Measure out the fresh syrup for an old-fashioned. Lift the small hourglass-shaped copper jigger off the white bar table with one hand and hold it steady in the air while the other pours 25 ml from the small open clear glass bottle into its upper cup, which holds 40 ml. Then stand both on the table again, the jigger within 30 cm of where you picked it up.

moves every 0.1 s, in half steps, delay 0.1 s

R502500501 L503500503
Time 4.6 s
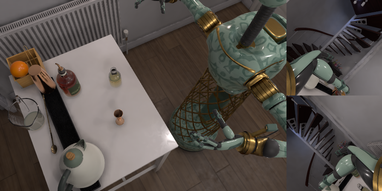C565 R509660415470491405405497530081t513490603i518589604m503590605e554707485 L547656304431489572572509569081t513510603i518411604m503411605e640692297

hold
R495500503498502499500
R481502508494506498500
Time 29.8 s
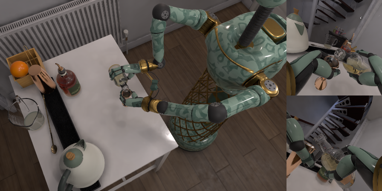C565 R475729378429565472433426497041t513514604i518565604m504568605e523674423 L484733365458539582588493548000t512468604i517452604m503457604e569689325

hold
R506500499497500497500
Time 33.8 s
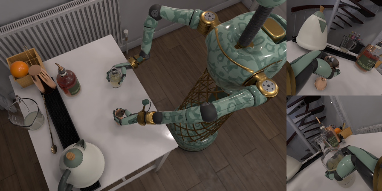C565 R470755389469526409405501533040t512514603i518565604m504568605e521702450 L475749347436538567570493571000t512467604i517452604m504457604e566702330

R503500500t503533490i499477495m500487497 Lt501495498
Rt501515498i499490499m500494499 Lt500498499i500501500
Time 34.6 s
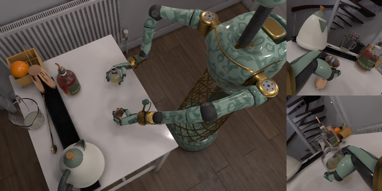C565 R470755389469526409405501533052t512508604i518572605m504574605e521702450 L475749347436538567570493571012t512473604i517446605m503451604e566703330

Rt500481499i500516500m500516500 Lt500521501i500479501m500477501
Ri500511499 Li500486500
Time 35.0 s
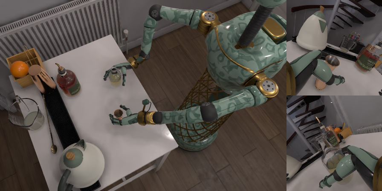C565 R470755389469526409405501533081t512490603i518589604m504589605e521702450 L475749347436538567570493571052t512492605i517427605m503429605e566702330

hold
Lt501501500
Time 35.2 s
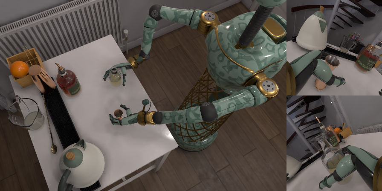C565 R470755389469526409405501533081t512489603i518590604m504590605e521702450 L475749347436538567570493571054t512494605i517427606m503428605e566703330

hold
hold
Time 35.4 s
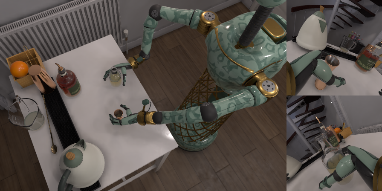C565 R470755389469526409405501533081t512489603i518590604m504590605e521702450 L475749347436538567570493571054t513494605i517427606m503428605e566703330

R504498501
R506498505 L513498497
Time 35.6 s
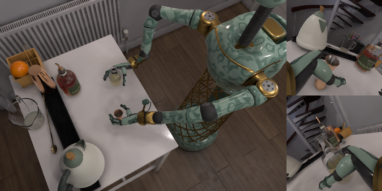C565 R470755389469526409405501533081t512489603i518590604m504590605e521702450 L475749347436538567570493571054t513494605i517427606m503428605e566703330

R510498513 L518498491
R514498530 L526496480
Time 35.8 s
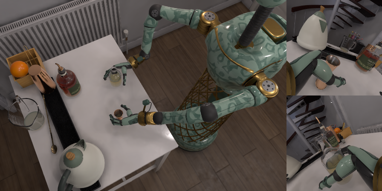C565 R470755390469526409405501533081t512489603i518590604m504590605e521702451 L476749347436538567570493571054t513494605i517427606m503428605e566702330

R519498546 L538496469
R525494564 L551492457
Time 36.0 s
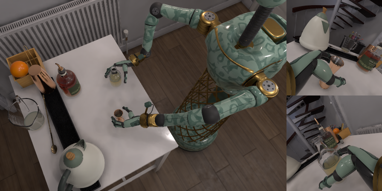C565 R472755394469526409405501533081t512489603i518589604m504590605e522702453 L478749344436538567570493571054t513494605i517427606m503428605e567701327

R530488577 L559484447
R529470578 L559466447
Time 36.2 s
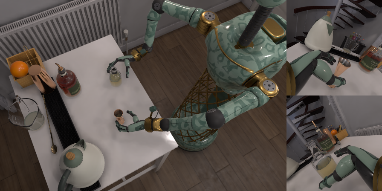C565 R475754405469526409406501533081t512489603i518589604m504590605e527700464 L486747336436538567570493571054t513494605i517427606m503428605e572695319

R527450571 L551450454e542458452
R522446555500500500500 L539446465e539464462
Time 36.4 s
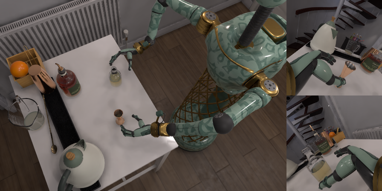C565 R477750411469526409406501533081t512489603i518589604m504590605e531699469 L490743332436538567570493571054t513494605i517427606m503428605e574692316

R516450537 L529452474502500501500
R511462522 L518466484
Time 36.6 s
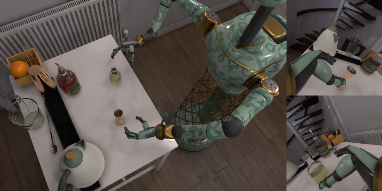C565 R479743417469526409406501533081t512489603i518589604m504590605e546703481 L494736328435537567570493571054t513494605i517427606m503428605e581685310

R507476514 L510480490
R505488507 L505490494
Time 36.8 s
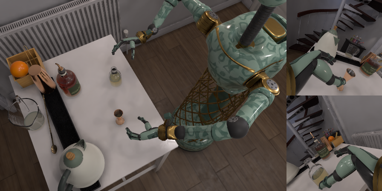C565 R480741418469526409406501533081t512489603i518589604m504590605e549704483 L495734327435537567570493571054t513494605i517427606m503428605e582684309

R504494501
hold
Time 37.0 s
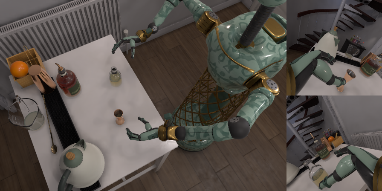C565 R480740419469526409405501533081t512489603i518589604m504590605e552705484 L495734327436537567570493571054t513494605i517427606m503428605e582683309

hold
hold
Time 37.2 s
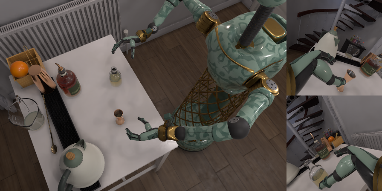C565 R480740419469526409405501533081t512489603i518589604m504590605e552705484 L495734327436537567570493571054t513494605i517427606m503428605e582683309

hold
hold
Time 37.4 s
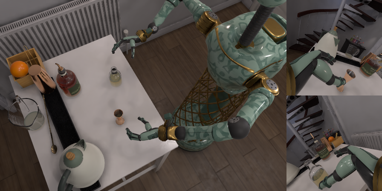C565 R480740419469526409406501533081t512489603i518589604m504590605e552705484 L495734327436537567570493571054t513494605i517427606m503428605e582683309

hold
hold
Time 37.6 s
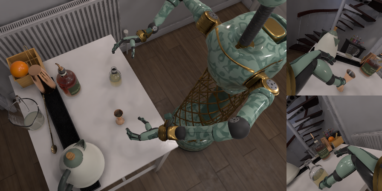C565 R480740419469526409405501533081t512489603i518589604m504590605e552705484 L495734327435537567570493571054t513494605i517427606m503428605e582683309

hold
hold
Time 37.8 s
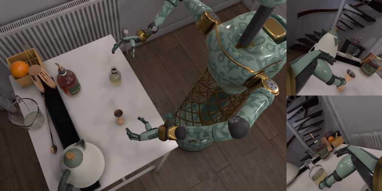C565 R480740419469526409405501533081t512489603i518589604m504590605e552705484 L495734327436537567570493571054t513494605i517427606m503428605e582683309

hold
hold
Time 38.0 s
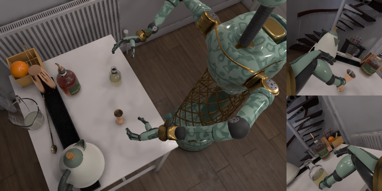C565 R480740419469526409405501533081t512489603i518589604m504590605e552705484 L495734327436537567570493571054t513494605i517427606m503428605e582683309

hold
hold
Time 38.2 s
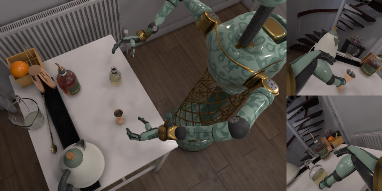C565 R480740419469526409405501533081t512489603i518589604m504590605e552705484 L495734327436537567570493571054t513494605i517427606m503428605e582683309

hold
hold
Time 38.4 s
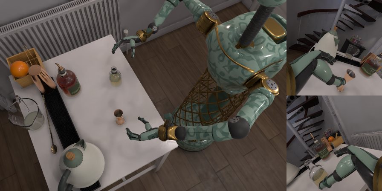C565 R480740419469526409406501533081t512489603i518589604m504590605e552705484 L495734327436537567570493571054t513494605i517427606m503428605e582683309

hold
hold
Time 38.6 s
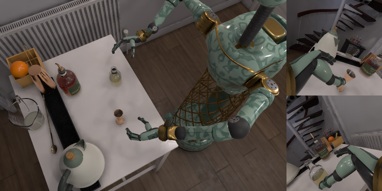C565 R480740419469526409405501533081t512489603i518589604m504590605e552705484 L495734327436537567570493571054t513494605i517427606m503428605e582683309

hold
hold
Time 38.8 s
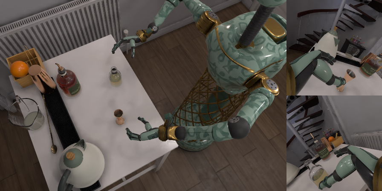C565 R480740419469526409405501533081t512489603i518589604m504590605e552705484 L495734327436537567570493571054t513494605i517427606m503428605e582683309

hold
hold
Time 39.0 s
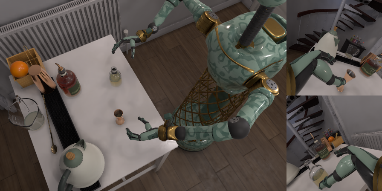C565 R480740419469526409405501533081t512489603i518589604m504590605e552705484 L495734327436537567570493571054t513494605i517427606m503428605e582683309

hold
hold
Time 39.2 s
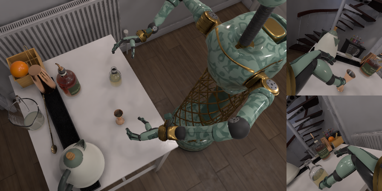C565 R480740419469526409405501533081t512489603i518589604m504590605e552705484 L495734327436537567570493571054t513494605i517427606m503428605e582683309

hold
hold
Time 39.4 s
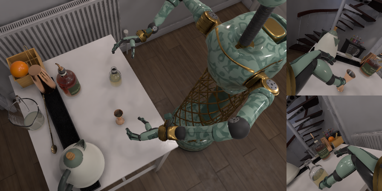C565 R480740419469526409405501533081t512489603i518589604m504590605e552705484 L495734327436537567570493571054t513494605i517427606m503428605e582683309

done
